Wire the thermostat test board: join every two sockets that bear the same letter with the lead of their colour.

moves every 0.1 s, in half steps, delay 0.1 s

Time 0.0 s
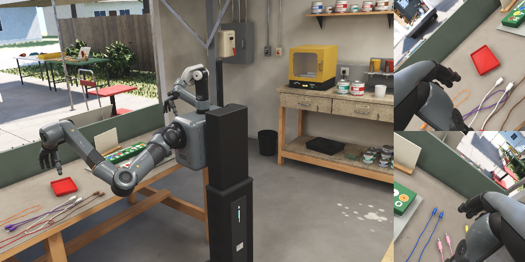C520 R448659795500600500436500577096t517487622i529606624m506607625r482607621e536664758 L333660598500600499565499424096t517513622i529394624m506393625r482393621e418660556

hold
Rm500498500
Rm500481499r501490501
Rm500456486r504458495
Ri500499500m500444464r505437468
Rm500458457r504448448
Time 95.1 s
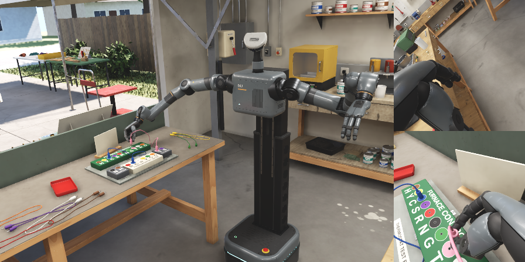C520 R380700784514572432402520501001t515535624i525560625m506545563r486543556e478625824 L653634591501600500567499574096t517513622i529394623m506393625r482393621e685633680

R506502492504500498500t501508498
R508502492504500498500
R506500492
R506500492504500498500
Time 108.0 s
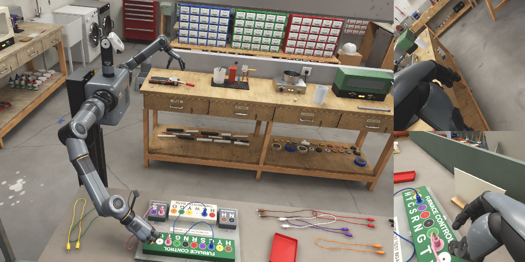C532 R477764462545581537561503421009t517529623i525564625m506544575r487540567e385683517 L478710797499600500400499509096t517513622i529394623m506393625r482393621e388710768

R449506505478492498500
R427506508467490499500
R402508510456486500500
R387510509448484504500
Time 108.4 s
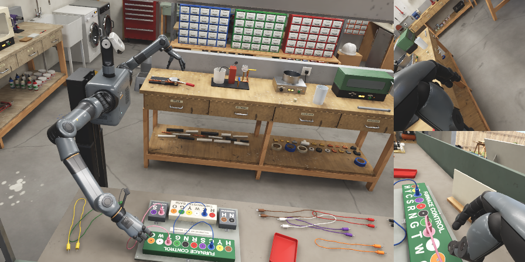C532 R465766463543587524566488426009t517529623i525564625m506544575r487540567e370685520 L478710797499600501400499509096t517513622i529394623m506393625r482393621e388710768

R383514508445484507500
R383520511447482511500
R385522512447482514500
R385524512448482517500
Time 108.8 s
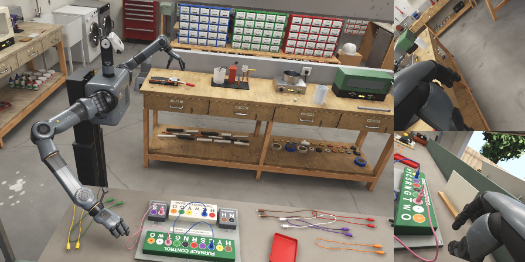C532 R439769463537593492575466443009t517529623i525564625m506544575r487540567e344697534 L478710797499600500400499509096t517513622i529394623m506393625r482393621e388710768

R385524512449482518500
R385524512451482522500
R386526511453482526500
R384526509453482529500
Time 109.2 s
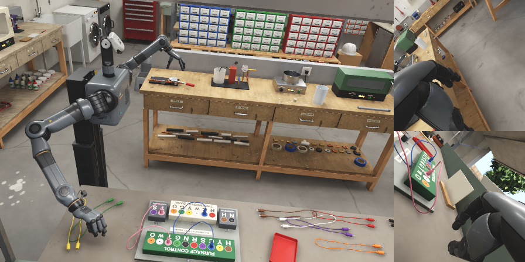C532 R414773464526588460586460469009t517529623i525564625m506544575r487540567e330708553 L478710797499600500400499509096t517513622i529394623m506393625r482393621e388710768

R386526508455484530500
R403534506463486527500
R427544505472488521500
R459548503484494513500
